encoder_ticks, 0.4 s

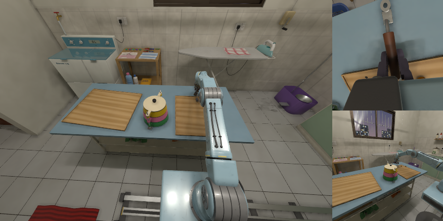R joints 2 69 -5 41 -7 49 -16, 858 -49 60, 46 -4 -89, -6 -100 1, 19. Torso joints 469. Base. Camera 19 188 675, 67 3 -74, 4 -100 0
2068,2838,1986,2515,1972,2607,1869,19,469,0,0,2048

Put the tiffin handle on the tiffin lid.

2063,2810,1983,2524,1966,2629,1865,0,469,0,0,2048
